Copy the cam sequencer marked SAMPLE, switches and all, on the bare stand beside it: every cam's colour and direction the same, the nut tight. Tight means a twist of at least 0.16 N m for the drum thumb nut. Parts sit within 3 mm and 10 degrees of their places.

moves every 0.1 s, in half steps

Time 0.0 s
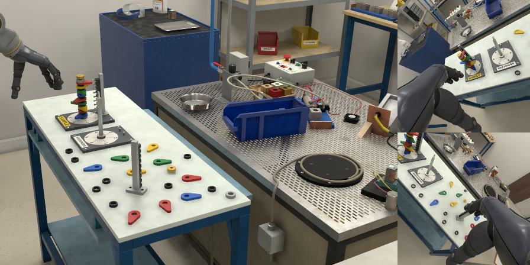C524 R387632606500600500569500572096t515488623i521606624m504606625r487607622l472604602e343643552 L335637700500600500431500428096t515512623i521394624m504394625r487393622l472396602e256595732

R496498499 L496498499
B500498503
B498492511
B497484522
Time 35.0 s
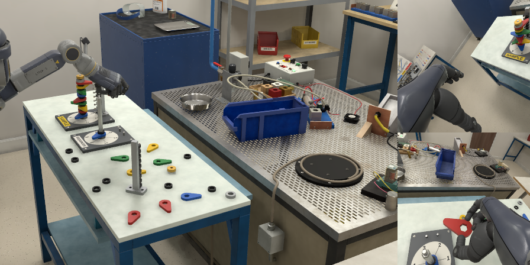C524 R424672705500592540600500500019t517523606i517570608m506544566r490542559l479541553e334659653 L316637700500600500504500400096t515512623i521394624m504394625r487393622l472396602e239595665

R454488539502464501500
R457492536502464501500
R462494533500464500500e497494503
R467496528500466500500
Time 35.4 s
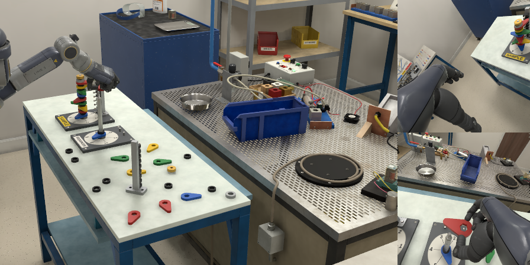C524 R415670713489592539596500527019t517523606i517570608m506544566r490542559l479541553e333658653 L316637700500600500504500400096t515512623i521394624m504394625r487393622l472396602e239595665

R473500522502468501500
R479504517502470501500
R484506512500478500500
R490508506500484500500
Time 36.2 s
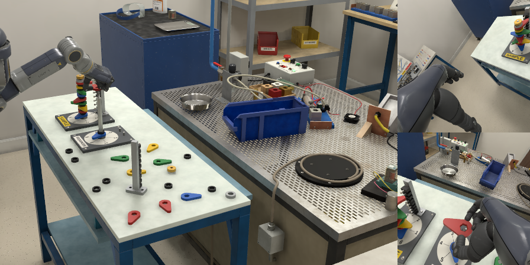C524 R410672717481591536588500548019t517523606i517570608m506544566r490542559l479541553e335659653 L316637700500600500504500400096t515512623i521394624m504394625r487393622l472396602e239595665

R501510498500502500500
R503520497500504500500
R501524496
R499524498
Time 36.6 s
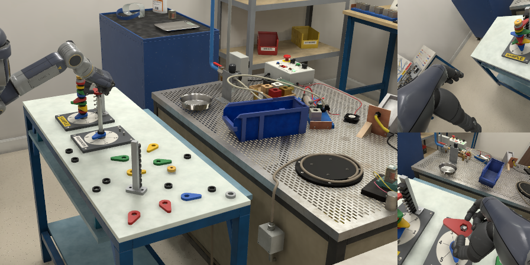C524 R410677717481591536589500546019t517523606i517570608m506544566r490542559l479541553e335661652 L316637700500600500504500400096t515512623i521394624m504394625r487393622l472396602e239595665

R499522498
R501518498
R499520498
R499524498
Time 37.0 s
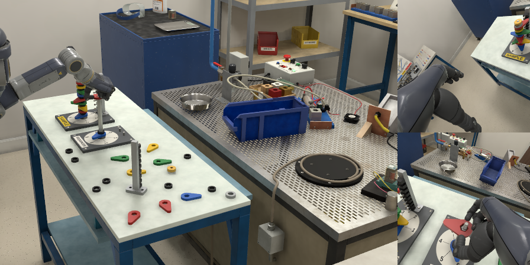C524 R411682717481591536589500546019t517523606i517570608m506544566r490542559l479541553e335663650 L316637700500600500504500400096t515512623i521394624m504394625r487393622l472396602e239595665

R499532498
R499542498e495512486
R498550499
R498556499
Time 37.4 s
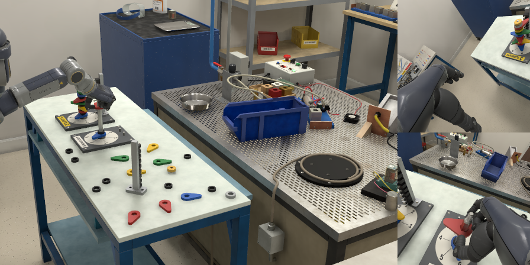C524 R411692717481591536589500546019t517523606i517570608m506544566r490542559l479541553e334667646 L316637700500600500504500400096t515512623i521394624m504394625r487393622l472396602e239595665

R499558498
R499558498
R499560498
R499558498
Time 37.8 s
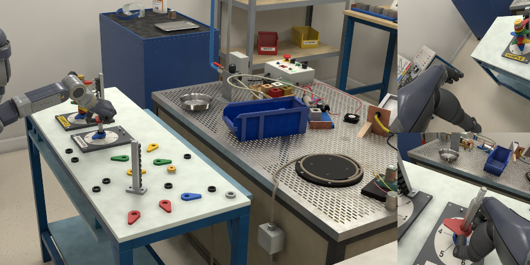C524 R411705717481591536589500546019t517523606i517570608m506544566r490542559l479541553e336672641 L316637700500600500504500400096t515512623i521394624m504394625r487393622l472396602e239595665

R499548498
R499538498
R499524498
R499510498
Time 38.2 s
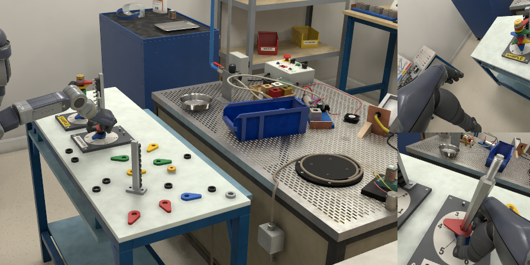C524 R411713717481591536589500546019t517523606i517570608m506544566r490542559l479541553e337674637 L316637700500600500504500400096t515512623i521394624m504394625r487393622l472396602e239595665

hold
R498500499
hold
hold
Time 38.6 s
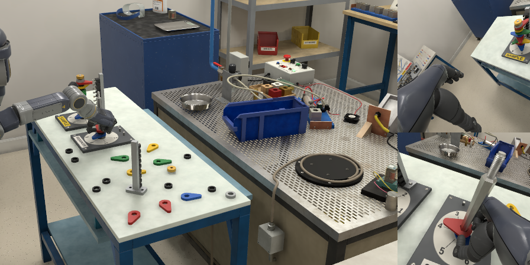C524 R411713717481591536589500546019t517523606i517570608m506544566r490542559l479541553e337675637 L316637699500600500504500400096t515512623i521394624m504394625r487393622l472396602e239595665

hold
R499500498
Rt500501500i500498500
Rt500499500i500501500
R499496496t500498500i500502500
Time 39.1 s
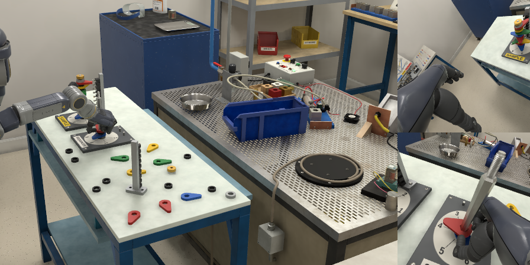C524 R411713717481591536589500546020t517523606i517570608m506544566r490542559l479541553e337675637 L316637700500600500504500400096t515512623i521394624m504394625r487393622l472396602e239595665

R504492485t500496500i500503499
R512486470t499495500i499504500e499502496
R518480451i499505500m500499503r500500502l500500502
R522476434m500499505r500499505
